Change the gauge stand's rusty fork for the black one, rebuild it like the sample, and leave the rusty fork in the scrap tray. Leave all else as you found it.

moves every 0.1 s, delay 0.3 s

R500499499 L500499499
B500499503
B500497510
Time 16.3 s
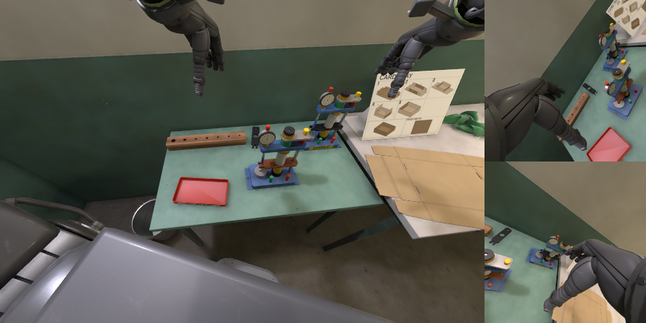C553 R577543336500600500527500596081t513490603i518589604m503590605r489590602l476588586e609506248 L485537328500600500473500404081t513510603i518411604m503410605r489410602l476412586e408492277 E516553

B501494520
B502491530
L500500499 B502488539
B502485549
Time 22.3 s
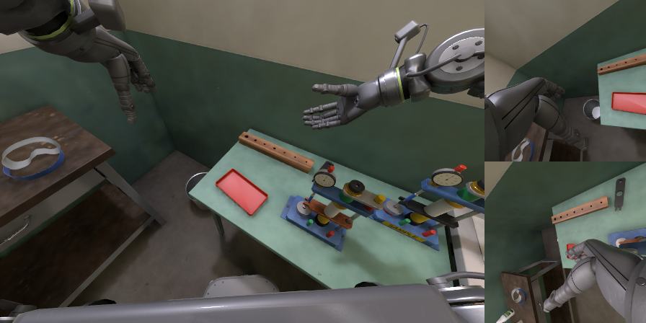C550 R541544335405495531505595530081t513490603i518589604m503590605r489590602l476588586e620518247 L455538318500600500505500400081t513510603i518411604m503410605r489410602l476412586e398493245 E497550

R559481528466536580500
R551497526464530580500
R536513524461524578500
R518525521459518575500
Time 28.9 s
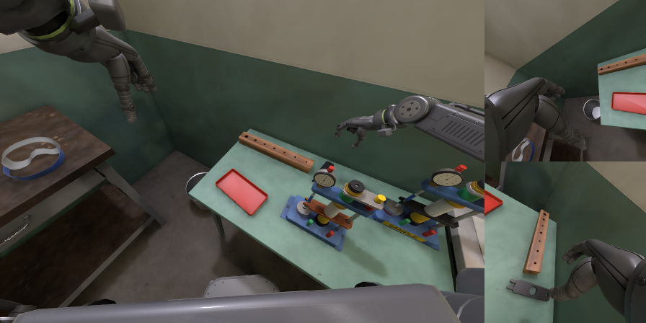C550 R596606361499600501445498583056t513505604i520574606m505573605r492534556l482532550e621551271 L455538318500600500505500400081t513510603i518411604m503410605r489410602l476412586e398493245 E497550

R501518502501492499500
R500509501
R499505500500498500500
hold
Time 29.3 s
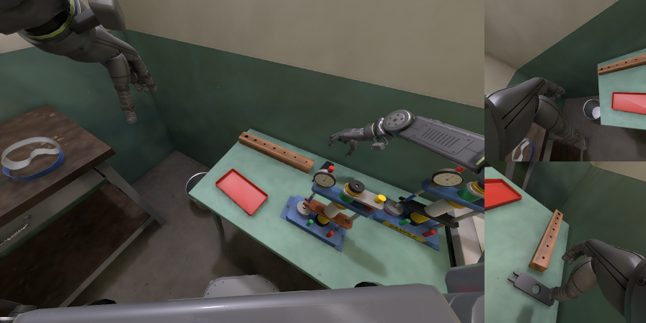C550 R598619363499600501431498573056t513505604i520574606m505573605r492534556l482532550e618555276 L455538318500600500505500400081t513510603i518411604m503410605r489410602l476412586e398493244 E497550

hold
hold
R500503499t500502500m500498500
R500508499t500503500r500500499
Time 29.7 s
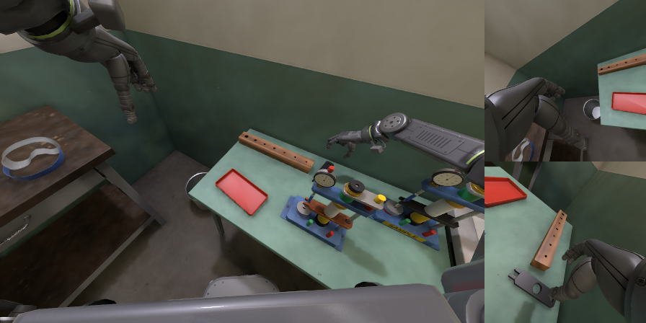C550 R598621363499600501429498571056t513505604i520574606m505573605r492534556l482532550e618556277 L455538318500600500505500400081t513510603i518411604m503410605r489410602l476412586e398493244 E497550

R501518500t500511500i500495500m500495500r500500498l501501499
R501526501501500500500t500502500i501500500m500499500r500500499l501500500
R501534502t500498500i500499500m500501500r500500501
R501537502r500500501
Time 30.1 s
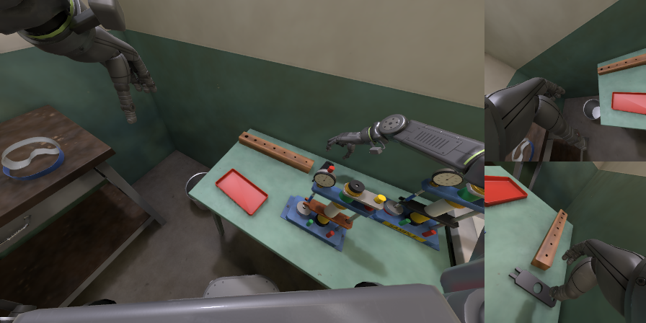C550 R598624363498600501429498571050t513509605i520573606m505571605r492534555l482533550e617557278 L455538318500600500505500400081t513510603i518411604m503410605r489410602l476412586e398493245 E497550

R501539502501500501500
R502538502
R501537502t500499500e485522513
R502535501501500500500e485521512
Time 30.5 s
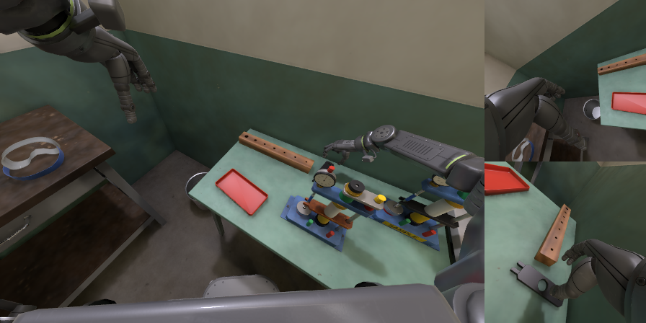C550 R599636364498600502429497571051t513508605i520572606m505571605r492534556l483533550e614564281 L455538318500600500505500400081t513510603i518411604m503410605r489410602l476412586e398493244 E497550

R501527501
R501518500
R500509500
hold
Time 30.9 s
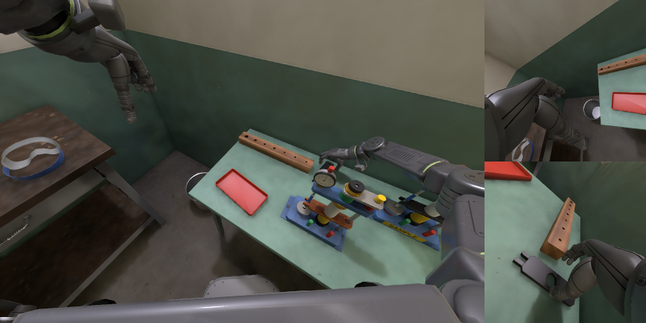C550 R599648365497600503429496571052t513507605i520572606m505572605r492534556l483533550e610571284 L455538318500600500505500400081t513510603i518411604m503410605r489410602l476412586e398493244 E497550

R499501499
hold
hold
hold
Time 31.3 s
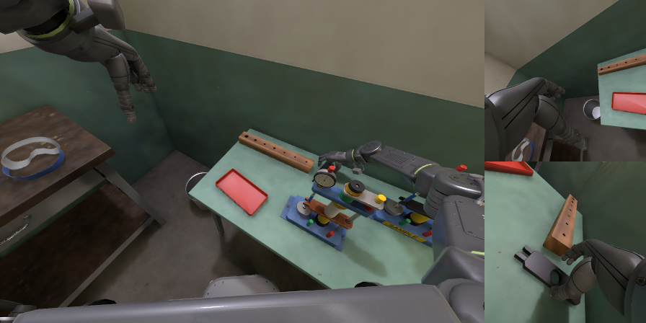C550 R600651365497600503429496571052t513507605i520572606m505572605r492534556l483533550e608573285 L455538318500600500505500400081t513510603i518411604m503410605r489410602l476412586e398493244 E497550

R499502499t500505500i500496500m500495500
R499506500
R499512500i500496500m500495500
R499516501t500504500i500495500m500495500
R499515501t500504500i500495500m500495500
R500512500t500504500i500495500m500495500
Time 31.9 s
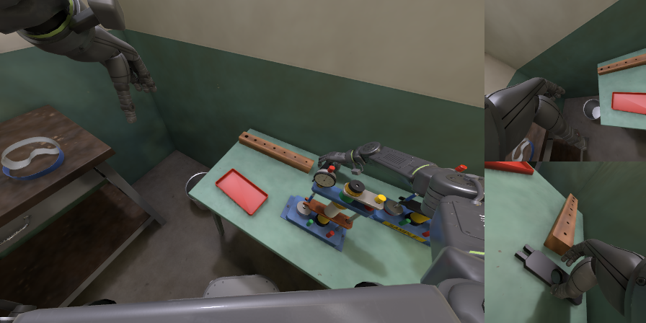C550 R600653366497600503429496571043t513511605i520568606m505567605r492534556l483533550e607574286 L455538318500600500505500400081t513510603i518411604m503410605r489410602l476412586e398493244 E497550

R500507500t500501500i500499500m501500500
Rt500509499i500496499m500495499r500500499l500500499
Rt500511498i500495499r500500498l500500498
R499501499t500512498i500494499m499494498r500500497
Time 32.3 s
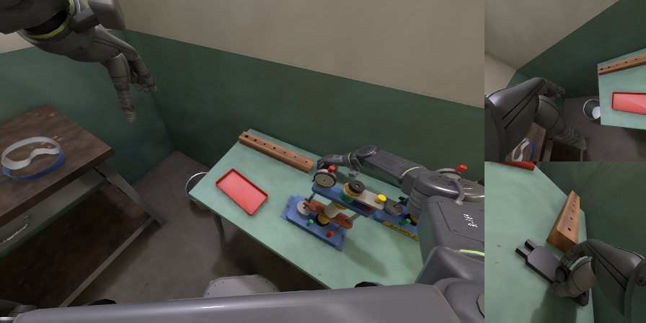C550 R600657366497600503429496571039t513513605i520564606m505564606r492534556l483533550e604578288 L455538318500600500505500400081t513510603i518411604m503410605r489410602l476412586e398493245 E497550

Rt500513498m500493498l500500498
Rt501515497i499494499r500500498
Rt501516497i499493499m500493498l500501498
R499500499t501517497m499492498r500501498
R499497499t501518497i499492499m499491498
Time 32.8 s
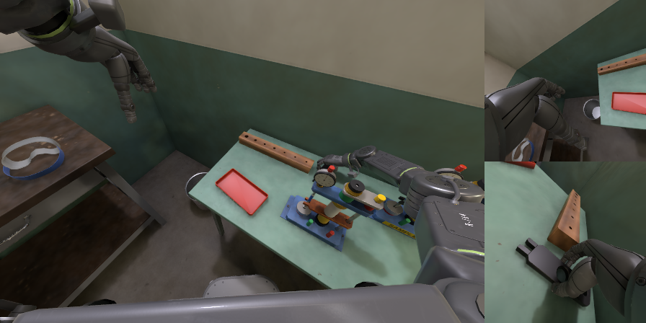C550 R600657366497600503429496571036t513514604i520563605m506563605r492534552l482533547e604578288 L455538318500600500505500400081t513510603i518411604m503410605r489410602l476412586e398493245 E497550

R499492499t501519496l500501499
R500484499t502521495i499491498m500490497r500501498l500501499
R500474499
R500462498t501522495i499489498m500489497l500500499
R498451498t501523494m500488496l500500499
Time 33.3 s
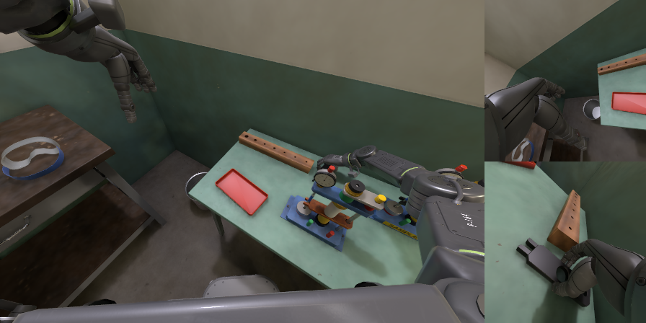C550 R599656366497600503429496571036t513515604i519563605m505563605r492535550l482534545e605577287 L455538318500600500505500400081t513510603i518411604m503410605r489410602l476412586e398493244 E497550

R497442496501504500500t501525494i499488498r499501499l500500499
R496437495500508500500t502526493m500487496
R494435492500513501500t502527493i499487497r500501499l500500499
R493434489500517501500
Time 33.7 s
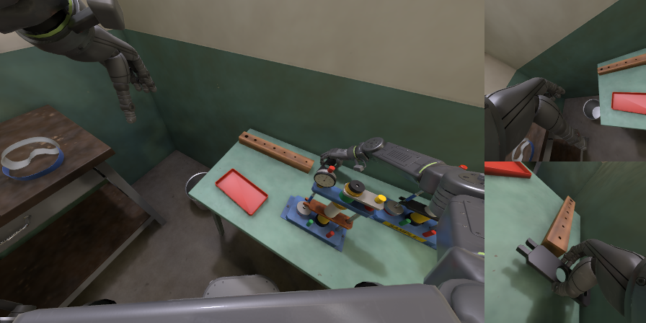C550 R599642366498600503430496571036t513515604i519563605m505563605r492535549l482534544e612568283 L455538318500600500505500400081t513510603i518411604m503410605r489410602l476412586e398493244 E497550

R492435487500520501500
R491434486500522501500
R491435487500522501500
R491435487500522500500
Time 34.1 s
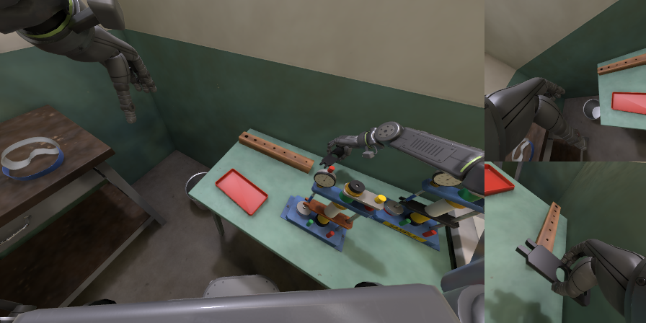C550 R598621363498600504444496583036t513515605i519563605m506563605r492536548l482534543e620556272 L455538318500600500505500400081t513510603i518411604m503410605r489410602l476412586e398493244 E497550

R491437488500521500500
R492440488500520500500
R493447490500518501500
R494456491500515501500
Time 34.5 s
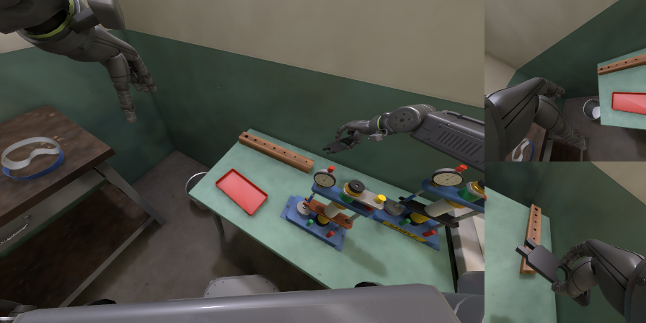C550 R595600359499600504467496594036t513515605i519563605m506563605r492536548l482534543e624550264 L455538318500600500505500400081t513510603i518411604m503410605r489410602l476412586e398493244 E497550

R495469494500511500500
R497479496500507500500
R498489497
R498493498
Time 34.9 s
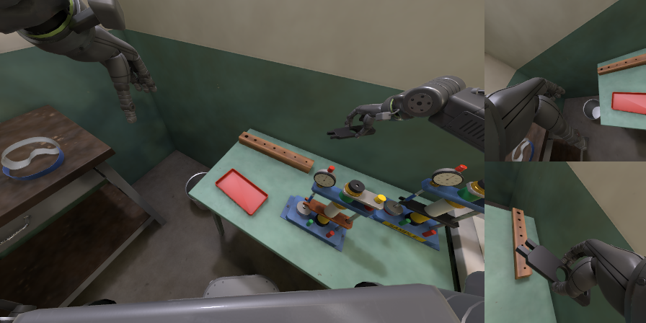C550 R593584356499600505485495599036t513515605i519563605m506563605r492536548l482534543e625548261 L455538318500600500505500400081t513510603i518411604m503410605r489410602l476412586e398493244 E497550

Rt502528492m499486495r500500499l500501499
hold
hold
hold
